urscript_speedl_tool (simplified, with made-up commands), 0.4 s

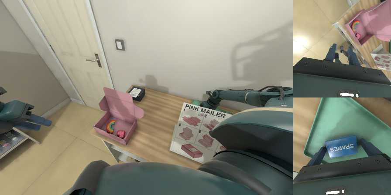R 448 602 504, -5 98 17, 98 1 19, 110. L -397 325 204, 21 94 27, 93 -27 25, 36. Base. Head -25 42. Camera 1421, 0 67 74, 100 0 0

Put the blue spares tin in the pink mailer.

right: speedl(in_tool([0.000, 0.000, 0.001, 0.00, 0.00, 0.00]), a=5)
right: rq_move(17)
left: speedl(in_tool([0.000, 0.000, 0.000, 0.00, 0.00, 0.00]), a=5)
left: rq_move(172)
set_base([0.000, 0.000, 0.000])
set_head([0.00, 0.00])
